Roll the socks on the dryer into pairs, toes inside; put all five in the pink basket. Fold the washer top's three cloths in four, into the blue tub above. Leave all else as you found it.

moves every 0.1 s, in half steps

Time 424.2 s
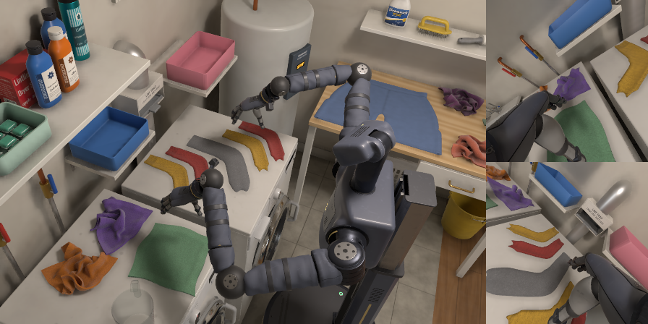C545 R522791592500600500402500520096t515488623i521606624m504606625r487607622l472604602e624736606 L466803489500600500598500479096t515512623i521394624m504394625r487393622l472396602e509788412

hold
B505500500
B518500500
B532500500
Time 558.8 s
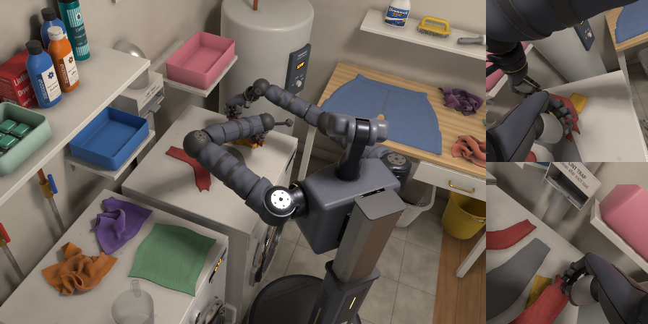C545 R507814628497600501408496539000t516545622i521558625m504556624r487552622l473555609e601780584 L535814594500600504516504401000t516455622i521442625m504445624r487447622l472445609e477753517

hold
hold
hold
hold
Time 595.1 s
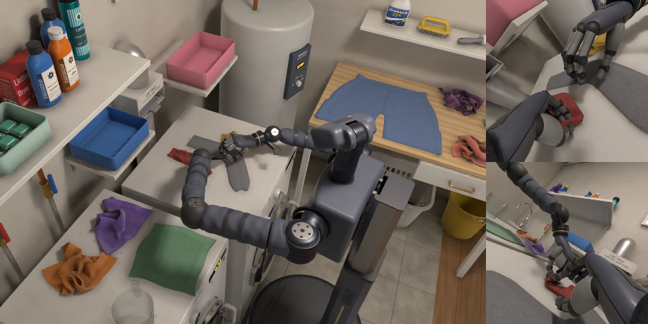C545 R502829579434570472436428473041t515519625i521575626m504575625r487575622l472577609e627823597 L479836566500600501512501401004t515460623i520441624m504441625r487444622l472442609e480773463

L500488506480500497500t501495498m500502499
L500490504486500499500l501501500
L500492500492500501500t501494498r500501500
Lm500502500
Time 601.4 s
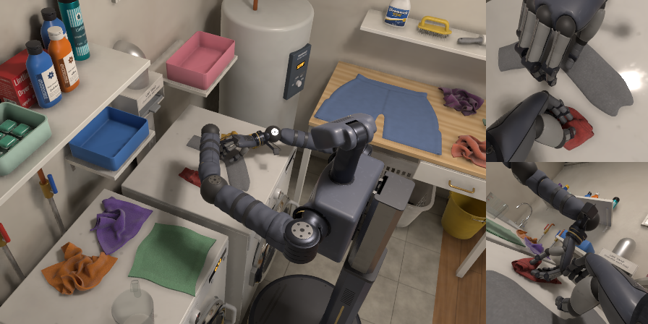C545 R502829579434570472436428473041t515519625i521575626m504575625r487575622l472577609e627823597 L490836555507580440509440421012t515467624i521440625m504440625r487439622l472437609e493775488

L500498502534500503500t500501500i500499500m500499500r500499500l500499500
L500498502534498503500
L500500500536498503500t500502500i500498500m500498500r500498500l500498500
L500500500536500503500r500498500
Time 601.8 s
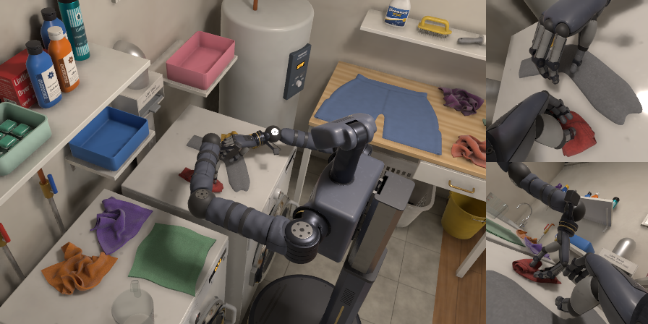C545 R502829579434570472436428473041t515519625i521575626m504575625r487575622l472577609e627823597 L490837556504593464512464407015t515469624i521438625m504438625r487438622l472436609e484776473

L500498500534500503500t500502500i500497500m500497500r500497500l500497500
L500498500530500504500i500498500
L502500500522500502500
L500500500512500501500
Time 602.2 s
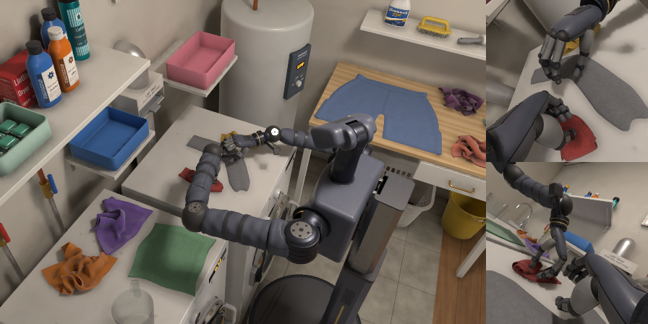C545 R502828579434570472436428473041t515519625i521575626m504575625r487575622l472577609e627823597 L490836557502599484512484402019t515470624i521436625m504436625r487435622l472433609e480779463

hold
hold
hold
L500492498504500500500t500501500
L500482496510500501500i500499500r500499500e493488480
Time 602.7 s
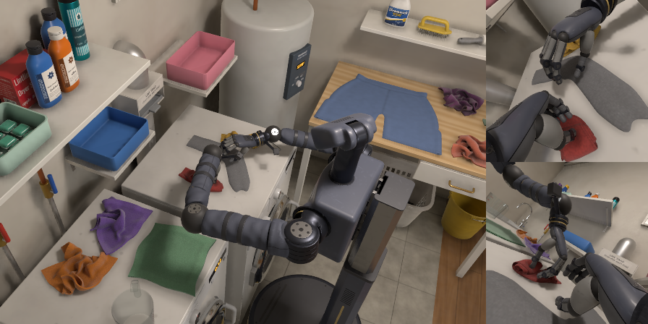C545 R502829579434570472436428473041t515519625i521575626m504575625r487575622l472577609e627823597 L490836557502599486512486402019t515470624i521436625m504436625r487435622l472433609e479780461

L500478496514500503500e492492477
L500478494518500503500t500503500i500497500m500497500r500497500l500497500e492502469
L501488486522500502500e490512453
L500496474526500502500t501504500i500496500m501496500r500497500l500496500e489516437
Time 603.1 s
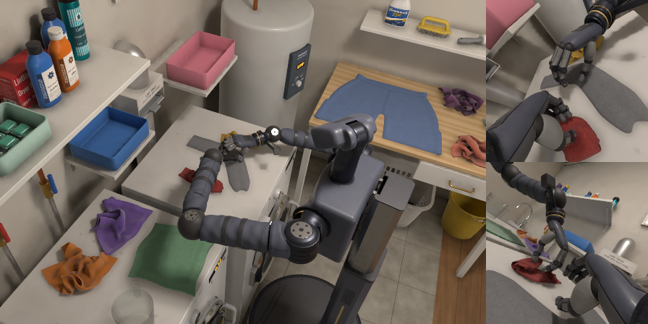C545 R502829579434570472436428473041t515519625i521575626m504575625r487575622l472577609e627823597 L490832556500600499512499401024t514473624i521433625m503433625r487433622l472431609e478780453

L503498464530500502500r500497500l500497500e492526424
L505500458530500504500t500504500i500497500m500497500r500497500l500496500
L505500462530500504500i500497500m500497500r500497500
L506502467528500502500t500503500m500497500
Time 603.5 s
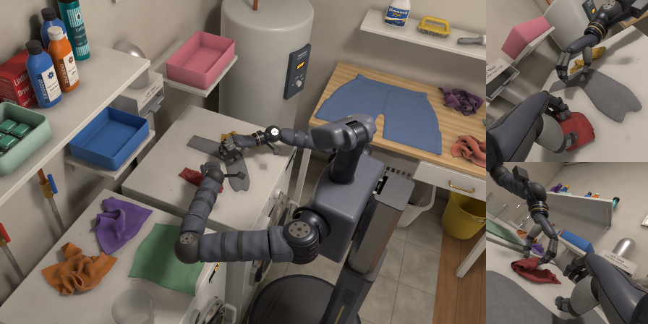C545 R502828579434570472436428473041t515519625i521575626m504575625r487575622l472577609e627823597 L491831549497597523512523403032t515477624i521430625m504430625r487429622l472427609e477786436

L504508478526500502500r500498500l500499500
L501514484522500502500i500499500l500499500
L501520488520500503500t500501500
L501524492520500503500
